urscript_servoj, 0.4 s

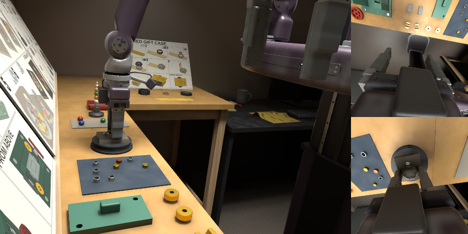R joints 6 53 23 86 0 17 -6, 463 -229 47, 0 0 -100, 0 -100 0, 48. L joints 4 5 19 120 0 36 -4, 357 210 287, 0 0 -100, 0 -100 0, 94. Torso joints 877. Base. Camera 600 475 304, -39 -88 -28, -92 37 10
servoj([0.1005, 0.9284, 0.4076, 1.5025, 0.0047, 0.3019, -0.1099]) # right
rq_move(125) # right
servoj([0.0708, 0.0845, 0.3289, 2.1020, 0.0003, 0.6263, -0.0711]) # left
rq_move(0) # left
set_torso([0.877])
set_base([0.000, 0.000, 0.0000])

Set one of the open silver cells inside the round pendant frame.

servoj([0.0594, 0.8855, 0.3996, 1.5251, 0.0038, 0.3298, -0.0678]) # right
servoj([0.0719, 0.0845, 0.3290, 2.1021, 0.0007, 0.6262, -0.0725]) # left
set_base([0.000, 0.000, 0.0004])
